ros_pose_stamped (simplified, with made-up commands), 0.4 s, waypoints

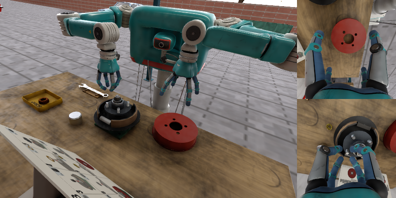R 419 -105 180, 0 0 -100, 53 85 0, 30, tips 0 -22 123, 20 0 123, 0 21 123, -20 0 123. L 359 181 220, -1 0 -100, -78 -63 1, 126, tips 0 73 123, 72 0 123, 0 -72 123, -73 0 123. Base. Camera 872 271 488, -78 -33 -53, -44 89 9
right_pose: {position: {x: 0.4192, y: -0.1055, z: 0.1798}, orientation: {x: -0.277, y: -0.961, z: -0.001, w: 0.002}}
right_gripper: {position: 0.0295}
right_thumb: {thumb_x: 0.0000, thumb_y: -0.0223, thumb_z: 0.1231}
right_index: {index_x: 0.0202, index_y: 0.0000, index_z: 0.1227}
right_middle: {middle_x: 0.0000, middle_y: 0.0206, middle_z: 0.1226}
right_ring: {ring_x: -0.0199, ring_y: 0.0000, ring_z: 0.1226}
left_pose: {position: {x: 0.3586, y: 0.1814, z: 0.2201}, orientation: {x: 0.903, y: -0.429, z: -0.002, w: 0.003}}
left_gripper: {position: 0.1261}
left_thumb: {thumb_x: 0.0000, thumb_y: 0.0727, thumb_z: 0.1235}
left_index: {index_x: 0.0723, index_y: 0.0000, index_z: 0.1230}
left_middle: {middle_x: 0.0000, middle_y: -0.0723, middle_z: 0.1230}
left_ring: {ring_x: -0.0727, ring_y: 0.0000, ring_z: 0.1230}
base: {forward: 0.0000, left: 0.0000, turn_left: 0.000}

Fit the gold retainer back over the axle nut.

right_pose: {position: {x: 0.4030, y: -0.1834, z: 0.1691}, orientation: {x: -0.430, y: -0.903, z: -0.012, w: 0.005}}
right_gripper: {position: 0.0404}
right_thumb: {thumb_x: 0.0000, thumb_y: -0.0263, thumb_z: 0.1232}
right_index: {index_x: 0.0270, index_y: 0.0000, index_z: 0.1232}
right_middle: {middle_x: 0.0000, middle_y: 0.0266, middle_z: 0.1232}
right_ring: {ring_x: -0.0275, ring_y: 0.0000, ring_z: 0.1232}
left_pose: {position: {x: 0.3582, y: 0.1810, z: 0.2203}, orientation: {x: 0.903, y: -0.429, z: -0.002, w: 0.002}}
left_thumb: {thumb_x: 0.0000, thumb_y: 0.0726, thumb_z: 0.1235}
left_index: {index_x: 0.0724, index_y: 0.0000, index_z: 0.1236}
left_middle: {middle_x: 0.0000, middle_y: -0.0724, middle_z: 0.1236}
left_ring: {ring_x: -0.0728, ring_y: 0.0000, ring_z: 0.1236}
base: {forward: 0.0001, left: 0.0000, turn_left: 0.000}
